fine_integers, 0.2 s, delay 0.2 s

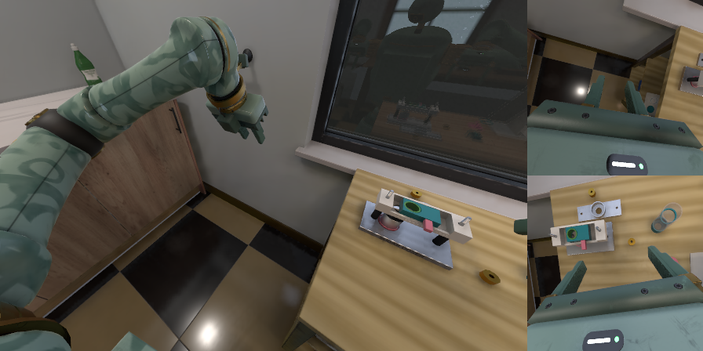R 470 -326 216, 49 -3 -87, -9 -100 -1, 110. L 562 201 221, 50 -9 -86, -16 -99 1, 37. Base. Camera 209 31 437, 69 28 -67, 37 -93 0
46992,-32635,21565,30255,-1372,7939,11000,56198,20057,22081,29731,-2284,8051,3699,0,0,0

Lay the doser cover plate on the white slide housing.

51238,-32874,20435,29798,-4957,6599,6611,56192,20054,22092,29730,-2284,8053,3699,-1,-5,1
